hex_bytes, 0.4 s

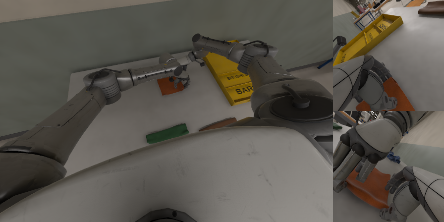R 73 630 603, -26 96 -6, -94 -27 -22, 46, tips 14 20 134, 25 82 135, 7 82 135, -11 43 71. L 99 630 494, -8 100 -2, -97 -8 -23, 46, tips 13 -20 134, 25 -82 135, 7 -82 135, -11 -43 71. Base. Camera 1462, 0 90 43, 100 0 0

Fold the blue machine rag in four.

7FC7B57E38BE8038028F38008008008008008008008008008008008007FC7B07F58417F78018E8800800800800800800800800800800800800800800800
